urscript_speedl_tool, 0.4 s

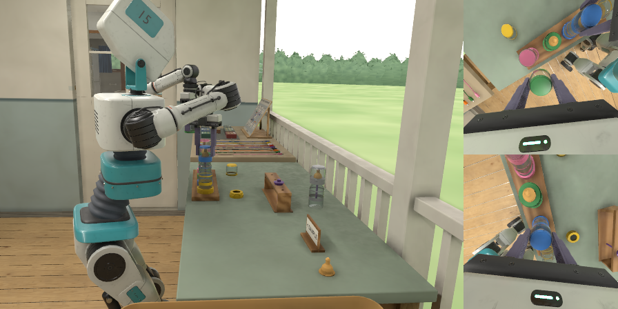R -105 332 1539, 0 100 0, 95 0 -32, 56. L -188 252 1723, 0 100 0, -31 0 -95, 57. Base. Camera 493, 0 21 98, 100 -2 0

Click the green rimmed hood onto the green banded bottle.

speedl(in_tool([0.000, 0.000, 0.015, 0.00, 0.00, 0.00]), a=5) # right
rq_move(163) # right
speedl(in_tool([0.000, 0.000, 0.000, 0.00, 0.00, 0.00]), a=5) # left
rq_move(162) # left
set_base([0.000, 0.000, 0.000])
